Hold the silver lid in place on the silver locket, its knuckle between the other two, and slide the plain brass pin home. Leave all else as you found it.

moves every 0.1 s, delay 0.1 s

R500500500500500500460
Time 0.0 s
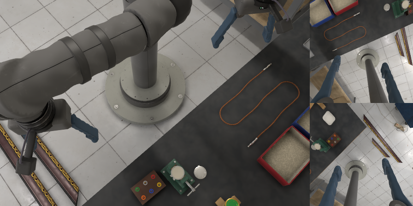C566 R450654296500600500401500487124e509605354 L560650362500600500401500487124e610600428

R511503499500501500460
R527508497500502500460
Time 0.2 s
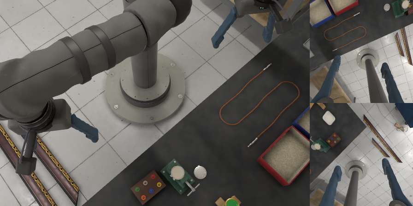C566 R451654296500600500401500488124e509605354 L560650362500600500401500487124e610600428

R546514496500503500500
R559518495500504500460
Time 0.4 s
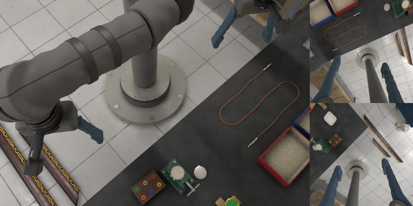C566 R457656295500600500401500489101e512606357 L560650362500600500401500487124e610600428

R566521494500505500460
R569522493500506500465
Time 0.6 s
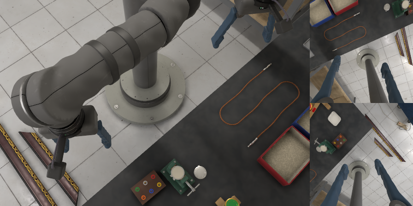C566 R468659294499600500400499492066e516608361 L560650362500600500401500487124e610600428

R565521494500506499500e517529520
R559520495500506499500e510549513
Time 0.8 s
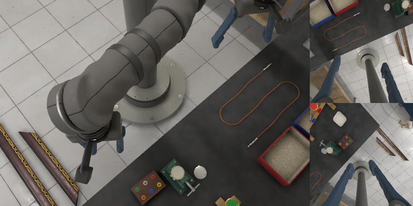C566 R479663293499600500400499495047e520610365 L560650362500600500401500487124e610600428

R554519495500505499500e504559508
R556522495500506500500e500557507
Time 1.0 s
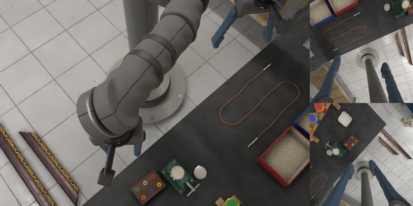C566 R488666292499600500400499499047e521620367 L560650362500600500401500487124e610600428

R561524495500506500500e498549507
R565528495500508499500e497540507
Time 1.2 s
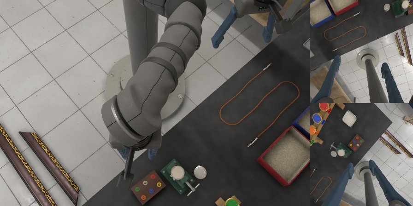C566 R498669291499600500400499503047e521628368 L560650362500600500401500487124e610600428

R566530495500509499500e497531506
R565533495500510499500e497523504
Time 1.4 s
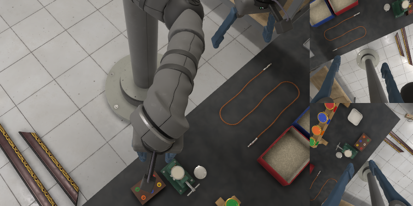C566 R508674290499600500400499508047e520634369 L560650362500600500401500487124e610600428

R564535494500512499500
R561541494500514498500
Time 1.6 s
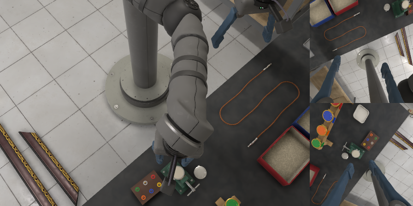C566 R519680289498600501401498514047e520637369 L560650362500600500401500487124e610600428

R557545494499516498500
R546551496499518499500
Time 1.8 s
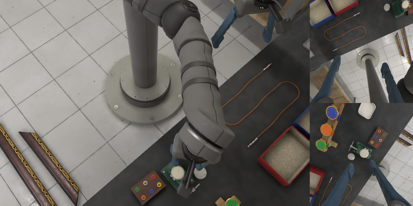C566 R529687288499600501403499522047e519638369 L560650362500600500401500487124e610600428

R535555496499520499500
R522554497499518499500
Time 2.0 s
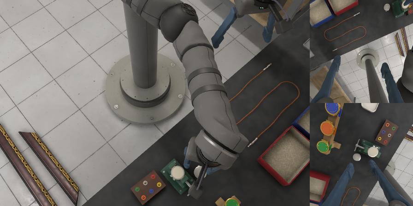C566 R536695288499600501406499533047e517641368 L560650362500600500401500487124e610600428

R512550498499514499500
R505540498499509499500
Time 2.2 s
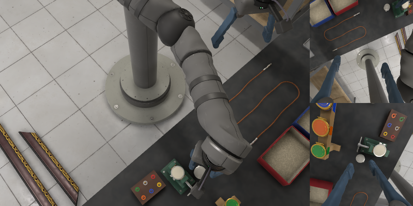C566 R538704288499600501409499541047e516644367 L560650362500600500401500487124e610600428

R501531499
R500519499
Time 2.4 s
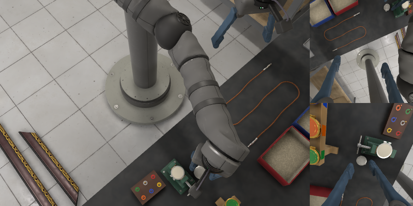C566 R539710287499600501411499545047e514646367 L560650362500600500401500487124e610600428

hold
hold
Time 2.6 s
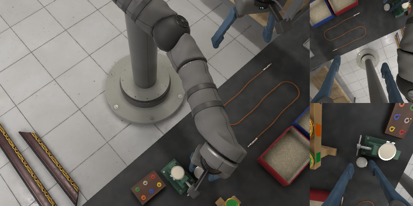C566 R539712287500600501411499545047e514647367 L560650362500600500401500487124e610600428

hold
hold
hold
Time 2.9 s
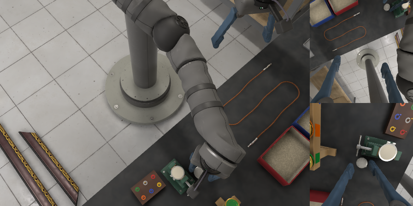C566 R539712287500600500411500545047e514647367 L560650362500600500401500487124e610600428

R499506500500499500500
R499511501
R498514501
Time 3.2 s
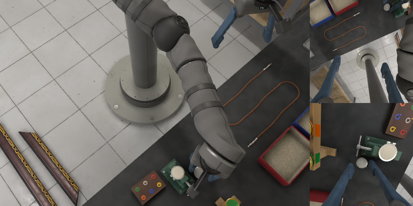C566 R539713287500600500411500545047e513648367 L560650362500600500401500487124e610600428

R499514500
R499512500
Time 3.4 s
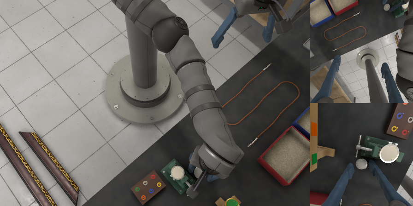C566 R538715287500600500410500544047e513649367 L560650362500600500401500487124e610600428

R500509500
R501506500
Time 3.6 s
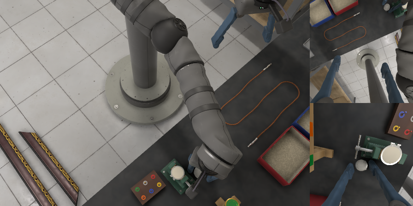C566 R538718287500600500410499544047e512650366 L560650362500600500401500487124e610600428

R501504500
R500503500
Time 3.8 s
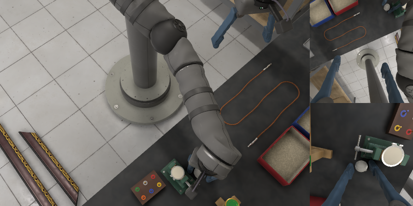C566 R538718287500600500410500544047e512650366 L560650362500600500401500487124e610600428

hold
hold
R500503500500500500490
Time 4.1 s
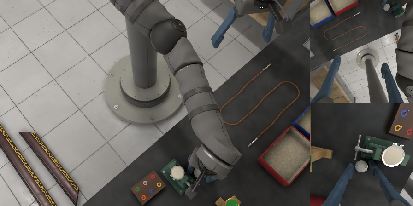C566 R538718287500600500410500544047e512650367 L560650363500600500401500487124e610600428

R500503500500500500490
R500503500500500500490
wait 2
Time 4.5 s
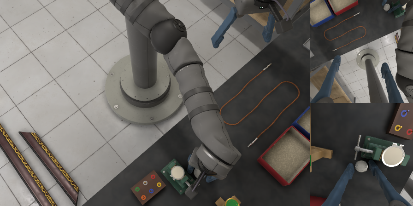C566 R538718287500600500410500544041e512650366 L560650362500600500401500487124e610600428

R500503500500500500496
hold
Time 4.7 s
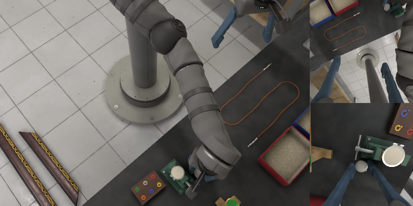C566 R538718287500600500410500544037e512650367 L560650362500600500401500487124e610600428

hold
hold
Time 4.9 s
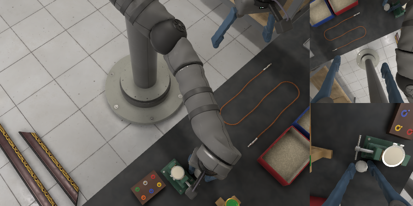C566 R538718287500600500410500544037e512650366 L560650362500600500401500487124e610600428

hold
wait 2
R499487500
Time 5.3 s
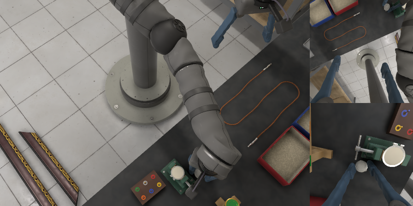C566 R538718287500600500410500544036e512650366 L560650362500600500401500487124e610600428

R499472500500499500500
R500465500500493499500
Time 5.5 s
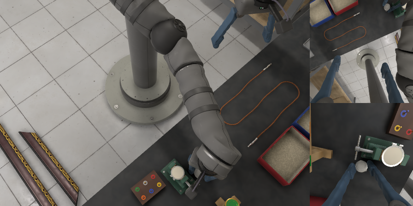C566 R538715287500600500410500544036e513649367 L560650362500600500401500487124e610600428

R500470500500486499500
R499480500500480499500
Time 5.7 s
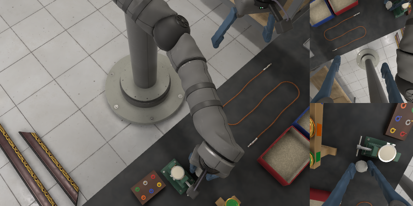C566 R538710287501600500408501539036e515647368 L560650362500600500401500487124e610600428

R499484500499477500500
R499487500499475499500
